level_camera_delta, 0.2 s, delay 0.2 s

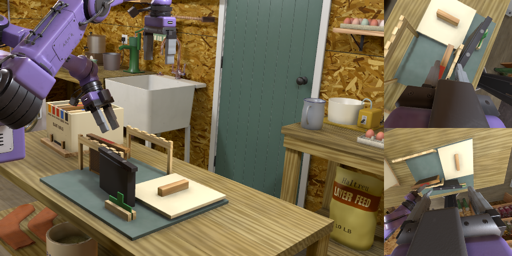R -92 162 1376, 0 100 0, 67 0 -74, 94. L -248 402 1432, 47 84 -27, -51 0 -86, 39. Base. Camera 1464, 1 26 96, 100 -5 0

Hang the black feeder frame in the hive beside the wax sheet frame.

R500500500500500500500 L538524396499538500500
